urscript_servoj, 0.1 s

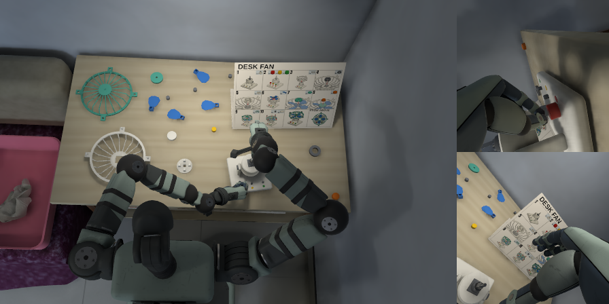R joints 155 52 58 118 74 -10 -27, 460 -256 335, 0 0 -100, 100 0 0, 81, tips 13 -10 103, 18 89 104, 3 90 105, -11 90 102. L joints 89 -12 52 98 -7 47 -131, 401 -239 52, 77 -24 -60, 21 97 -11, 0, tips 12 -34 104, 14 -43 105, 6 -37 58, -9 -34 52. Torso joints 698. Base. Camera -70 -115 1580, 37 -4 -93, 1 -100 5
servoj([2.7055, 0.9117, 1.0112, 2.0598, 1.2920, -0.1810, -0.4799]) # right
rq_move(0) # right
set_thumb([0.013, -0.010, 0.103]) # right
set_index([0.018, 0.089, 0.104]) # right
set_middle([0.003, 0.090, 0.105]) # right
set_ring([-0.011, 0.090, 0.102]) # right
servoj([1.5610, -0.2109, 0.9126, 1.7030, -0.1228, 0.8260, -2.2835]) # left
rq_move(255) # left
set_thumb([0.012, -0.034, 0.104]) # left
set_index([0.014, -0.043, 0.105]) # left
set_middle([0.006, -0.037, 0.058]) # left
set_ring([-0.009, -0.034, 0.052]) # left
set_torso([0.698])
set_base([0.000, 0.000, 0.0000])

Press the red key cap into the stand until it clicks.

servoj([1.5615, -0.2109, 0.9079, 1.7092, -0.1284, 0.8319, -2.2856]) # left
set_thumb([0.013, -0.039, 0.103]) # left
set_index([0.015, -0.038, 0.103]) # left
set_ring([-0.009, -0.035, 0.051]) # left
set_base([0.000, 0.000, 0.0001])
